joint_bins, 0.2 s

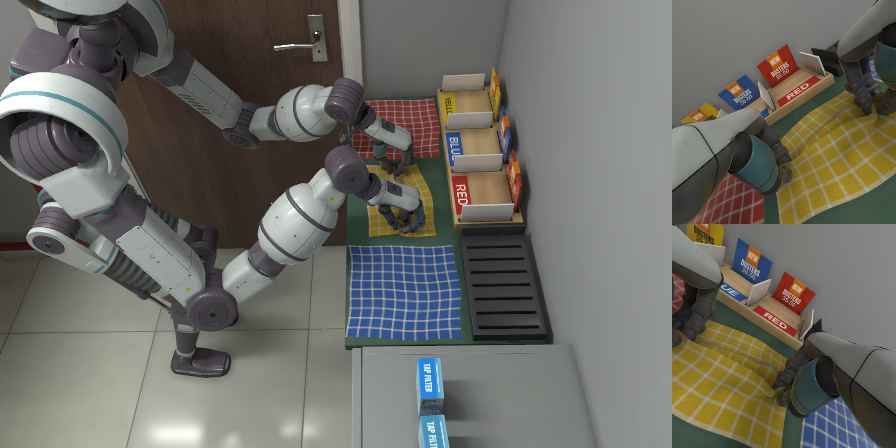R joints 51 12 -21 112 5 -93 24, 730 -102 20, 1 0 -100, 100 -1 1, 0, tips 20 50 152, 33 64 155, 6 71 152. L joints 51 13 -24 113 5 -94 27, 721 86 21, 1 0 -100, -100 0 -1, 0, tips 22 -48 152, 29 -67 154, 6 -64 153. Torso joints 424. Base. Camera 687 -977 1125, -8 62 -78, 100 3 -8

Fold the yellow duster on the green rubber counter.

128 128 128 129 128 127 128 0 128 128 128 128 128 128 128 128 128 129 128 128 128 128 127 128 0 128 128 128 128 128 128 128 128 128 128 128 128 128
